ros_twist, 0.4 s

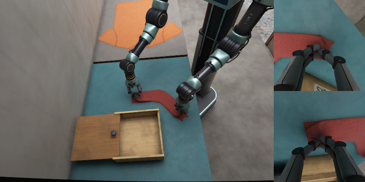R 560 -90 43, 11 29 -95, -80 60 9, 0, tips 0 -7 147, 12 6 148, -12 5 148. L 438 191 40, -1 -1 -100, 8 100 -1, 0, tips 0 5 147, 12 -7 148, -12 -6 148. Base. Camera 837 424 1013, -26 -47 -85, -74 65 -13

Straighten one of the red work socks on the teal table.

right_twist: {linear: {x: 0.007, y: 0.003, z: -0.009}, angular: {x: -0.01, y: -0.04, z: 0.00}}
right_gripper: {position: 0.000}
right_thumb: {thumb_x: 0.000, thumb_y: 0.000, thumb_z: 0.000}
right_index: {index_x: 0.000, index_y: 0.000, index_z: 0.000}
right_middle: {middle_x: 0.000, middle_y: 0.000, middle_z: 0.000}
left_twist: {linear: {x: 0.006, y: 0.002, z: -0.009}, angular: {x: 0.01, y: 0.00, z: -0.01}}
left_gripper: {position: 0.000}
left_thumb: {thumb_x: 0.000, thumb_y: 0.000, thumb_z: 0.000}
left_index: {index_x: 0.000, index_y: 0.000, index_z: 0.000}
left_middle: {middle_x: 0.000, middle_y: 0.000, middle_z: 0.000}
cmd_vel: {linear: {x: 0.000, y: 0.000}, angular: {z: 0.000}}
